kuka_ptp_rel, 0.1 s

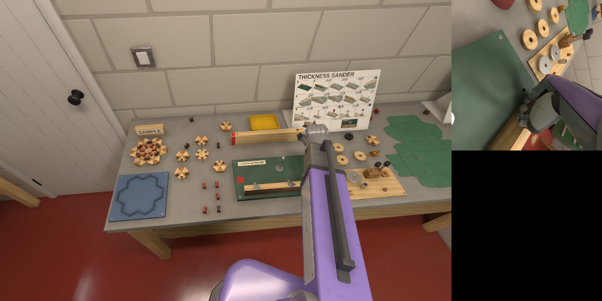R joints -6 81 88 -19 -96 62, 554 11 48, -52 21 -83, 34 -84 -42, 9, tips 15 29 122, 15 69 123, 6 36 87, -8 31 78, -18 32 70. Torso joints 697. Base. Camera 27 197 829, 57 20 -80, 33 -94 0

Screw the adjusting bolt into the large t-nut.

PTP_REL {A1 0.07, A2 -0.03, A3 0.9, A4 0.23, A5 -0.17, A6 -0.28}
GRIP(1.3)
SET_thumb({thumb_x 0.1, thumb_y 1.5, thumb_z 0.0})
